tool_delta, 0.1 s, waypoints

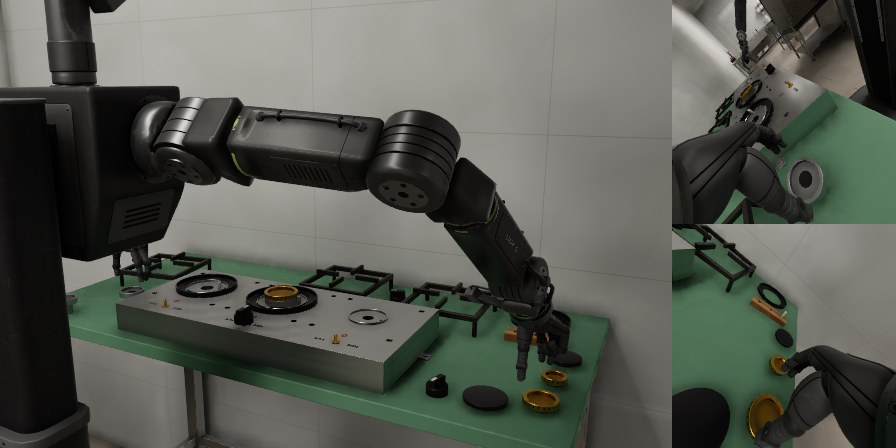R 320 456 939, 0 100 0, 70 0 71, 72, tips 13 -3 105, 20 82 106, 5 82 106, -8 34 55, -18 33 50. L -493 442 1414, 0 100 0, -88 0 47, 72, tips 13 3 104, 20 -82 106, 5 -81 106, -9 -34 56, -18 -33 50. Base. Camera 521, 0 22 97, 100 1 0

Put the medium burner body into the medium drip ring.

R482496510500499507501t500500500i500500500m500500500r500500499l500500500 L500501500500500500501t500500500i500500501m500500500r500501499l500500499 B500500500
